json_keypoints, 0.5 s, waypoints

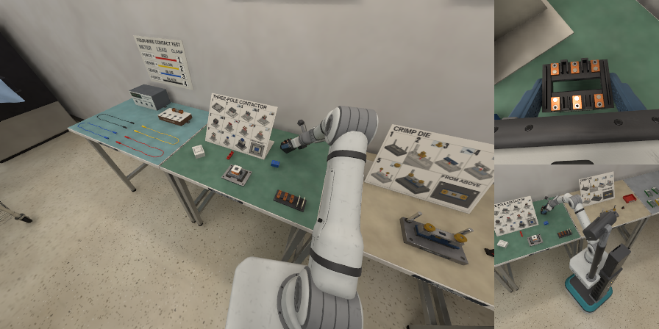R 798 29 64, 51 45 -73, 66 -75 0, 80. Base. Head 9 46. Camera 4 161 687, 68 10 -72, 15 -99 0
{"arm": {"points": [736.2, -25.1, 151.3, 765.0, 66.1, 63.4, 830.8, -8.8, 63.8]}, "base": [0.0, 0.0, 0.000], "head": [0.150, 0.805]}

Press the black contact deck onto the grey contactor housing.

{"arm": {"points": [573.5, 133.9, 210.2, 631.0, 196.8, 114.3, 657.5, 110.2, 116.2]}}
